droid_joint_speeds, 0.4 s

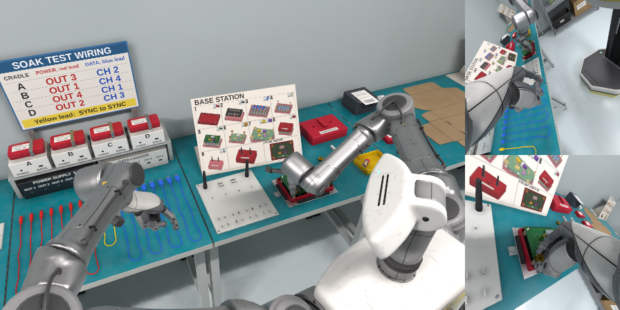R joints 85 57 -96 134 61 -101 151, 552 -216 55, 0 0 -100, 57 -82 0, 15, tips 16 34 134, 26 66 136, 7 65 136, -11 47 60. L joints 115 91 -104 117 134 -63 -49, 512 322 231, 0 14 -99, -6 99 14, 0, tips 27 -85 102, 31 -119 131, 6 -44 70, -11 -41 63. Torso joints 624. Base. Camera -113 455 998, 65 -40 -65, -54 -84 -1

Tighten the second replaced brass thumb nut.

[-0.03, 0.20, -0.12, 0.14, -0.50, 0.35, -0.63, 0.82, -0.001, -0.013, -0.001, 0.001, 0.008, 0.000, 0.000, 0.010, 0.001, 0.000, 0.000, 0.000, 0.00, 0.00, 0.00, 0.00, 0.00, 0.00, 0.00, 1.00, 0.000, 0.000, 0.000, 0.000, 0.000, 0.000, 0.000, 0.000, 0.000, 0.000, 0.000, 0.000, -0.001, 0.000, 0.000, 0.000]
